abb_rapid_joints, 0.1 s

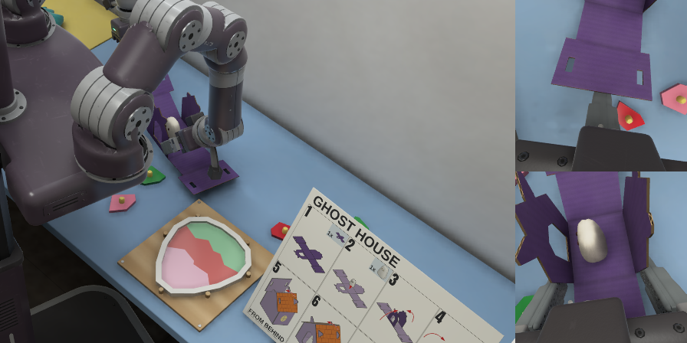R joints -18 51 63 63 -75 -39 5, 358 49 40, 2 64 -77, 100 -2 1, 91. L joints 25 47 36 93 49 16 -164, 362 279 85, -1 -23 -97, -100 2 1, 0. Torso joints 853. Base. Camera -377 -1076 1419, 44 52 -74, 82 -56 10
T_ROB_R: MoveAbsJ [-18.0,50.9,62.8,62.5,-74.7,-38.6,5.1], vmax, fine, tool0;
T_ROB_R: g_MoveTo 91.4;
T_ROB_L: MoveAbsJ [24.7,47.0,35.6,93.0,48.7,15.5,-163.8], vmax, fine, tool0;
T_ROB_L: g_MoveTo 0.0;
Set_torso [852.7];
Set_base [0.0,0.0,0.0];

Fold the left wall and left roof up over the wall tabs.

T_ROB_R: g_MoveTo 91.0;
T_ROB_L: MoveAbsJ [20.1,40.1,37.8,97.1,52.6,17.7,-163.1], vmax, fine, tool0;
Set_base [0.0,-0.2,0.0];
